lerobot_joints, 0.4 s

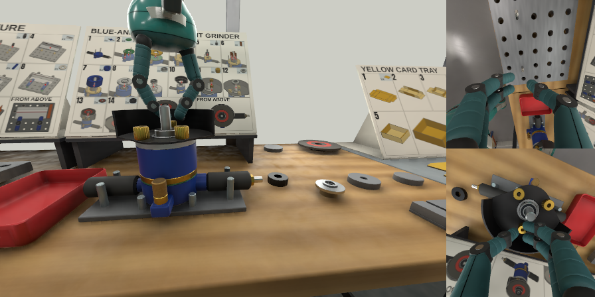R joints 123 35 -73 91 101 -94 -27, 458 43 137, 0 0 -100, -37 93 0, 6, tips 0 -12 145, 12 11 147, -12 10 146. L joints 114 118 -74 113 -69 99 14, 373 453 195, 0 0 -100, 99 -17 0, 19, tips 0 19 145, 12 -18 146, -12 -18 147. Torso joints 395. Base. Head -6 16. Camera 190 -10 148, 96 -10 -27, -11 -99 0
{"right_j1.pos": 122.9, "right_j2.pos": 34.9, "right_j3.pos": -72.8, "right_j4.pos": 91.5, "right_j5.pos": 101.4, "right_j6.pos": -94.0, "right_j7.pos": -27.4, "right_grip.pos": 5, "right_thumb_x.pos": 0.0, "right_thumb_y.pos": -11.9, "right_thumb_z.pos": 145.3, "right_index_x.pos": 11.5, "right_index_y.pos": 11.5, "right_index_z.pos": 146.7, "right_middle_x.pos": -11.5, "right_middle_y.pos": 10.5, "right_middle_z.pos": 146.5, "left_j1.pos": 114.5, "left_j2.pos": 117.9, "left_j3.pos": -74.5, "left_j4.pos": 113.2, "left_j5.pos": -69.0, "left_j6.pos": 98.5, "left_j7.pos": 13.6, "left_grip.pos": 15, "left_thumb_x.pos": 0.0, "left_thumb_y.pos": 18.6, "left_thumb_z.pos": 145.1, "left_index_x.pos": 11.5, "left_index_y.pos": -17.7, "left_index_z.pos": 146.5, "left_middle_x.pos": -11.5, "left_middle_y.pos": -17.7, "left_middle_z.pos": 146.7, "t1.pos": 395.1, "forward.pos": 0.0, "left.pos": 0.0, "turn_left.pos": 0.0, "pan.pos": -6.1, "tilt.pos": 15.8}

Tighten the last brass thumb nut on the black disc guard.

{"right_j1.pos": 122.2, "right_j2.pos": 34.9, "right_j3.pos": -73.4, "right_j4.pos": 92.1, "right_j5.pos": 100.7, "right_j6.pos": -93.2, "right_j7.pos": -21.1, "right_grip.pos": 4, "right_thumb_x.pos": 0.0, "right_thumb_y.pos": -11.8, "right_thumb_z.pos": 145.6, "right_index_x.pos": 11.5, "right_index_y.pos": 10.5, "right_index_z.pos": 146.7, "right_middle_x.pos": -11.5, "right_middle_y.pos": 11.4, "right_middle_z.pos": 146.5, "left_j1.pos": 114.5, "left_j2.pos": 117.8, "left_j3.pos": -74.4, "left_j4.pos": 113.1, "left_j5.pos": -69.0, "left_j6.pos": 98.6, "left_j7.pos": 13.6, "left_grip.pos": 15, "left_thumb_x.pos": 0.0, "left_thumb_y.pos": 19.5, "left_thumb_z.pos": 145.1, "left_index_x.pos": 11.5, "left_index_y.pos": -18.5, "left_index_z.pos": 146.5, "left_middle_x.pos": -11.5, "left_middle_y.pos": -17.6, "left_middle_z.pos": 146.8, "t1.pos": 394.8, "forward.pos": 0.0, "left.pos": -0.1, "turn_left.pos": 0.0, "pan.pos": -6.2, "tilt.pos": 15.8}
